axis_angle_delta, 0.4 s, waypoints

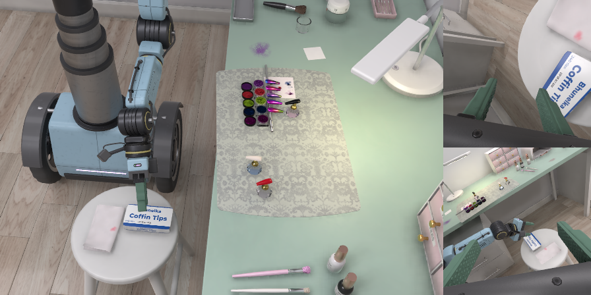R 385 -76 943, 29 88 -37, 92 -36 -15, 110. L 489 261 577, 70 14 -70, -69 -15 -71, 57. Camera 1069 474 1569, -62 -2 -79, -7 100 3

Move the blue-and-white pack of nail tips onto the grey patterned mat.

right position: 0.0 0.0 -3.8
left position: 0.0 0.0 -3.6
